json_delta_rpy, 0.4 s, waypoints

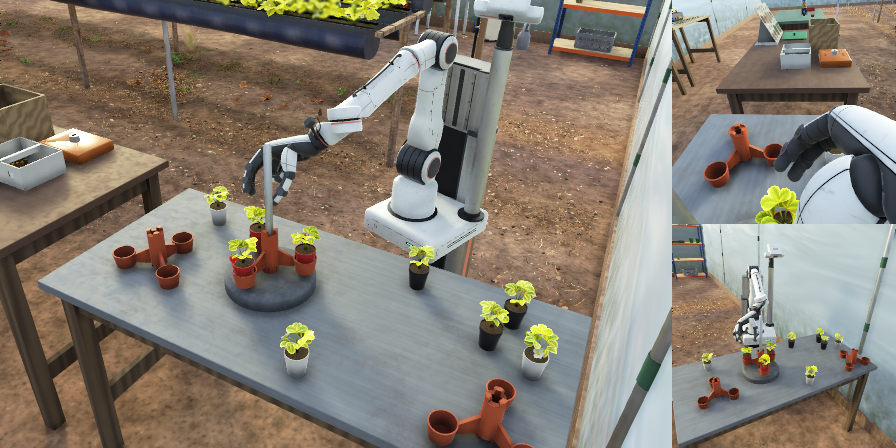R 625 -86 233, 60 9 -79, 13 -99 -1, 70, tips 21 21 177, 34 112 178, 9 112 178, -14 57 94, -30 55 85. Base. Camera 1424 971 967, -61 -59 -53, -72 70 4

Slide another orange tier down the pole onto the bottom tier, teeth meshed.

{"arm": {"position": {"x": 97.3, "y": -114.2, "z": -29.1}, "rotation": {"roll": -0.4, "pitch": -1.4, "yaw": -6.8}, "thumb": {"thumb_x": 0.1, "thumb_y": -0.2, "thumb_z": 0.0}, "index": {"index_x": 0.0, "index_y": 0.2, "index_z": 0.0}, "middle": {"middle_x": 0.0, "middle_y": 0.1, "middle_z": 0.0}, "ring": {"ring_x": -0.1, "ring_y": -0.1, "ring_z": 0.1}, "little": {"little_x": 0.0, "little_y": 0.2, "little_z": -0.6}}, "base": {"forward": 0.1, "left": -0.3, "turn_left": 0.0}}
